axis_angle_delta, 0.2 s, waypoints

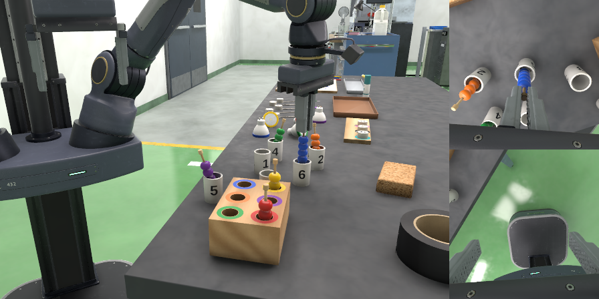R 438 79 237, 0 0 -100, 0 -100 0, 110. L 507 463 128, -6 6 -100, 25 -96 -7, 7. Camera 1066 16 324, -85 42 -33, 44 90 -1

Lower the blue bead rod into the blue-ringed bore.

right position: 0.0 0.0 0.0; rotation: 0.72 -0.69 -0.02 0.1
left position: 0.0 -0.7 3.6; rotation: -0.72 -0.69 -0.01 1.2; gripper: 0.0
